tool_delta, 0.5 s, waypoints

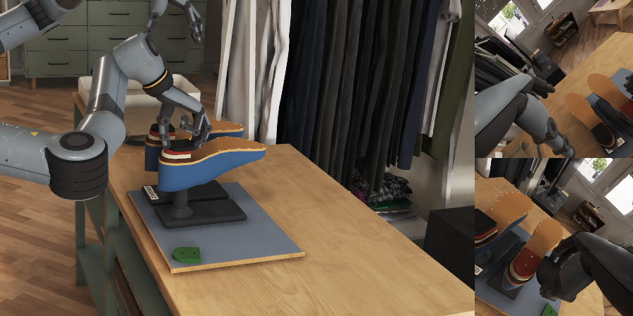R -84 509 1420, 0 100 0, 93 0 38, 46, tips 17 15 124, 26 78 125, 6 77 125, -13 42 58. L -128 326 1613, 0 100 0, -97 0 -26, 96, tips 17 13 122, 29 -106 123, 6 -107 125, -18 -107 121. Camera 729, 3 36 93, 100 -7 0

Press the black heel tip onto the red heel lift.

R525504503500500497485t501507500i500497500m500497499r500499501 L499500500
